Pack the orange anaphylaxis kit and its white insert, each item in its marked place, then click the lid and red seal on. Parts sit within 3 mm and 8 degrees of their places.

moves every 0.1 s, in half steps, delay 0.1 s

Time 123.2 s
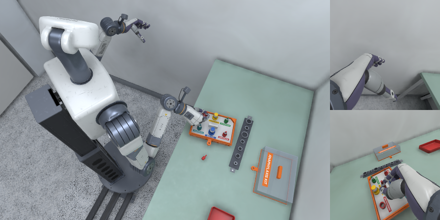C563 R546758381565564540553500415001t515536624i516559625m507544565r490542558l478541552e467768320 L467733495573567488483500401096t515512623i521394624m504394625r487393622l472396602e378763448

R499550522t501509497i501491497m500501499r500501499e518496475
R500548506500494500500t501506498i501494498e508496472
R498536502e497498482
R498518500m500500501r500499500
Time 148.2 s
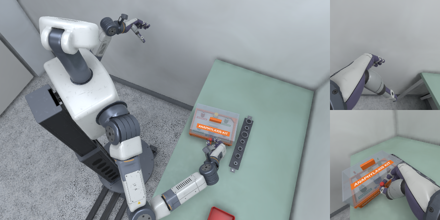C563 R552772347473564571593500536001t515537624i516561625m507545562r490542556l478541551e472736261 L467733495573567488483500401096t515512623i521394624m504394625r487393622l472396602e378763448

R500514500
R500514500
R500514500
R500514500
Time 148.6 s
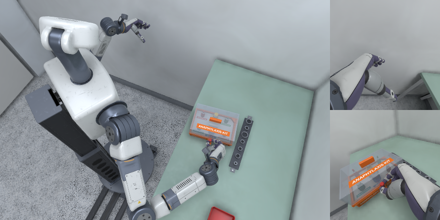C563 R552774347473565571593499536001t515537624i516561625m507545562r490542556l478541551e472737262 L467733495573567488483500401096t515512623i521394624m504394625r487393622l472396602e378763448

R500514500
R500512500
R500510498
hold
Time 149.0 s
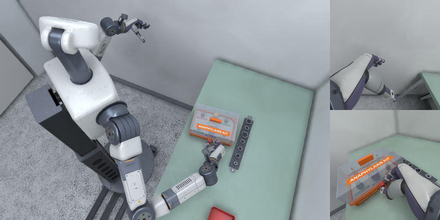C563 R552777347473565571593499536001t515537624i516561625m507545562r490542556l478541551e471739263 L467733495573567488483500401096t515512623i521394624m504394625r487393622l472396602e378763448

hold
hold
Rt500505498i501495498 L522500473500506500500t500489501i500511501m500512500r500512500l500509505
Rt500501500i500499500 L544502443502512498500
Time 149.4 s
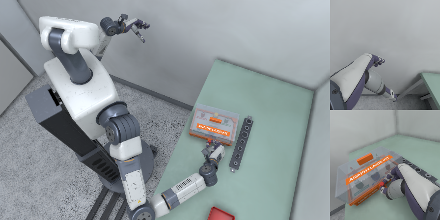C563 R552778347473565571593499536001t515537624i516561625m507545562r490542556l478541551e471739263 L467733495573567487483500401096t515512623i521395624m504394625r487394622l472396602e378763448

R500500500t500498500i500502500 L563502420504520498500t500486501i500513500m500512500r500511499l501509504
Rt500496500i500503500 L570504408504528498500t500488500i500511500m500512500r500511500l501510503
R500496500t500497500 L574502402504536496500t500496500i500502500m500501500r500506500l500505502
R500492500t500497500m500500501r500500501 L576502402504540496500t500489500i500505500m500503500r500507500l500505501
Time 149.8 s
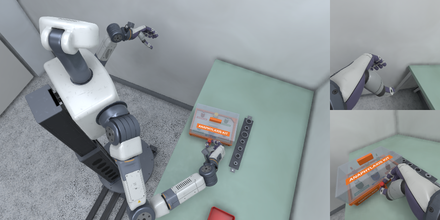C563 R552777347473565571593499536006t515534624i516564625m507545562r490542556l478541551e471739263 L480734478571566478468503405068t515494625i521412625m504411625r487411622l473410608e383765446

R500484500t500496500i500500501m500499505r500498503l501498503 L576504402506544494500t500498500i500501500
R500478500m500498507r500498506l501498506 L576504404506546494500t500491500i500506500m500505500
R496474500t500497500m500498505r500499504l500499504 L576504404504548492500t500501500i500502500m500504500
R490476499i499500500m499500505r500500502l500500502 L578504405504552492500t500494500i500504500m500502500
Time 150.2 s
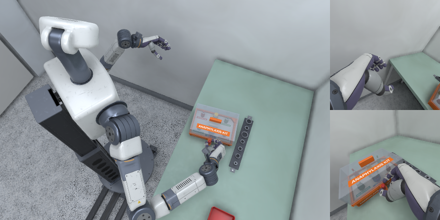C563 R551774347473565571593499536009t515530624i516565626m507543568r490540561l479539555e471738262 L495734457564565459441508420059t515488625i521416625m504413625r487415622l473413609e391765446

R484486499m499501505r500500502l500500502 L578508407504552492500t500503500i500499500m500502500
R482494497 L578514407502552492500i500499500m500501500
R484498497r500500502 L578520405503554490500
R488500497m500500501r500500502l500500502 L578524407501554490500
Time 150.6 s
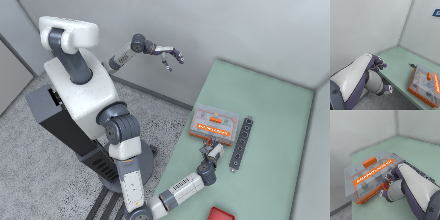C563 R548771347473565571593499536011t515529624i515565626m506544573r490541563l478539558e469736261 L510736437548564440416514447059t515489625i521416625m504415625r487415622l473413609e401764449

Rm500500501r500500502 L578526407501552490500e562476528
Rr500500502 L578528405501550490500e570468534
Rl501500501 L578530407498546492500e576460537
L578528405496544492500e586450539
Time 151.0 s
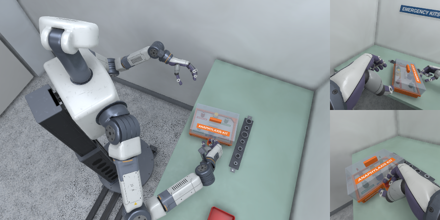C563 R547771347473565571593499536011t515529624i515565626m506543574r490541565l478539559e468736260 L525742417528562427404520481060t515490625i521416625m504415625r487415622l473413609e414759454

R500500500 L578528407498538494500e592442530
L576528410498534494500e593454494
L567530422498526494500
L556532433498520496500
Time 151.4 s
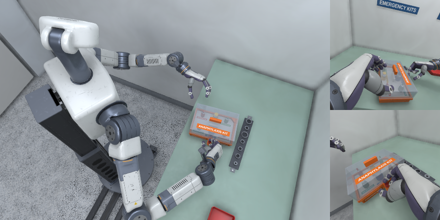C563 R547771347473565571593499536011t515529624i515565626m506543574r490541566l479539560e468736260 L540747398509560421403524507060t515490625i521416625m504415625r487415622l473413609e433749458

L537538456498512498500
L520538475498508498500
L507528490
L502510498
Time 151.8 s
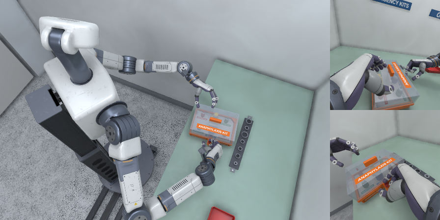C563 R547771347473565571593499536011t515529624i515565626m506543574r490541566l479539560e468736260 L546755389503559420405526515060t515490625i521416625m504415625r487415622l473413609e442747449

hold
hold
R500504498 L502514500
R502508498 L502528500
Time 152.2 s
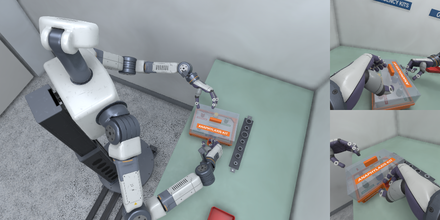C563 R547771347473565571593499536011t515529624i515565626m506543574r490541566l479539560e468736260 L546756389504559420405526515060t515490625i521416625m504415625r487415622l473413609e443748449

R502510498 L502534500
R500508500 L502528500
R500508500 L500522500
R500510500 L500516500
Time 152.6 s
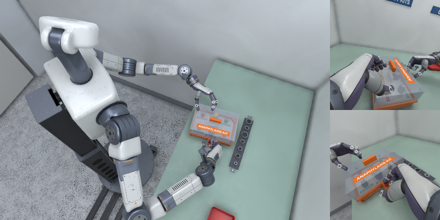C563 R548773346473565571593499536011t515529624i515565626m506543574r490541566l479539560e468737261 L547761389504559419405526515060t516490625i521416625m504415625r487415622l473413609e442749447

R500514500
R500520500i500501500 L500512496t496502500
R500524498 Lt495503500
R498526498
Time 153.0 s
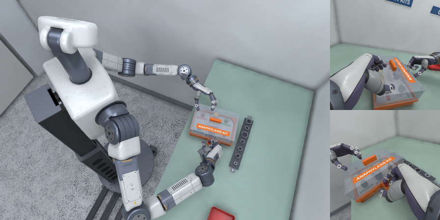C563 R548774346474565572593498536010t515529624i517563625m506544574r490541566l479539560e467738262 L546762389504559419405526515058t518488625i521416625m504415625r488415621l473413609e442749446

R496528500i498503500 Lt494504499
R496532500 Lt493505499
Ri497504501
Lt492506500
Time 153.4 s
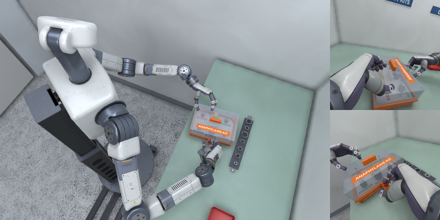C563 R548774347475564572593496536010t515529624i517563624m506544574r490541566l479539560e467739263 L546762389504559419405527515058t518488624i521416625m504415625r488415621l473413609e442749446

Ri496505502
Ri496506502 Lt491507500
Lt491508500
R496520500i495507502
R496502500e507482486 L504512498502500500500t491509499
R496484498i494507501 L502504496t490509499
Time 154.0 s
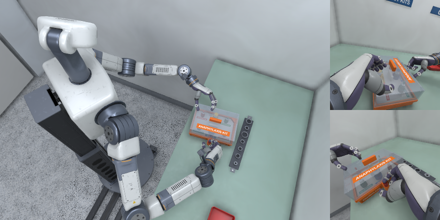C563 R548773346474565572593497536011t515529624i515565626m506544574r490541566l479539560e467738262 L546762389504559419405526515059t517489625i521416625m504415625r487415622l473413609e442749446

R498466494 L502488498
R501440482i498500500 L499462510t490508499
R502422462i500496499 L496432530
R508418442t500488501i501507499 L495420554t503498500
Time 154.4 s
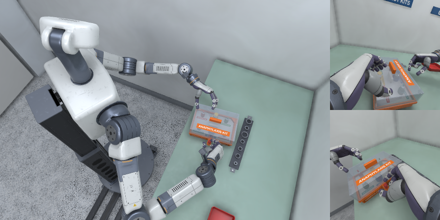C563 R548765343473565571593499536013t515529624i514570627m506544574r490541566l479539560e467734259 L547757390503560420405526515066t508497624i521416625m504415625r487415622l473413609e442748448

R516424429t500481500i501516499 L495426576t507494501
R524440427t500483500 L497444580t507494501
R524458435 L500462570
R517478455 L499482546
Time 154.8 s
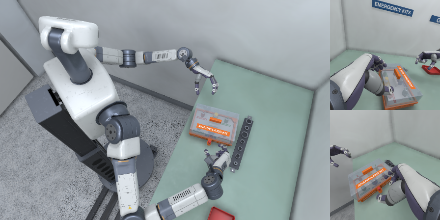C563 R551751330473565571593499536037t515511624i515583626m506544574r490541566l479539560e466728255 L546743405504560420405526515061t514492625i521416625m504415625r487415622l473413609e443743457

R507492478 L499494522
hold
hold
hold
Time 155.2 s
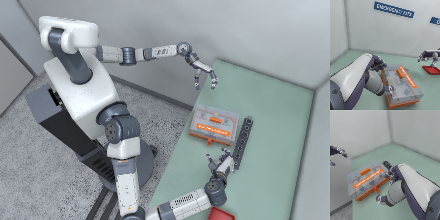C563 R552749325473565571593499536040t515509624i515584625m506544574r490541566l479539560e466728255 L546742409504560420405526515061t514491625i521416625m504415625r487415622l473413609e442741459

R500500500
hold
hold
hold
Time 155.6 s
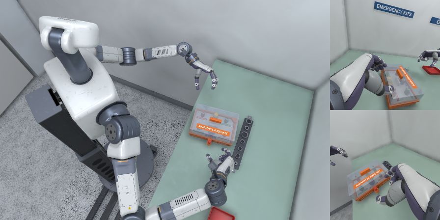C563 R552749325473565571593499536040t515509624i515584625m506544574r490541566l479539560e466728255 L546742409504560420405526515061t514491625i521416625m504415625r487415622l473413609e442741459

hold
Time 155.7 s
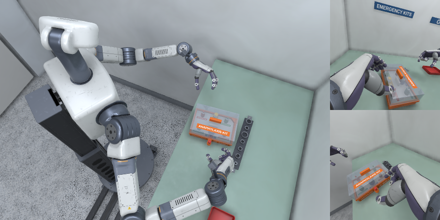C563 R552749325473565571593499536040t515509624i515584625m506544574r490541566l479539560e466728255 L546742409504560420405526515061t514491625i521416625m504415625r487415622l473413609e442741459

L500500500
done
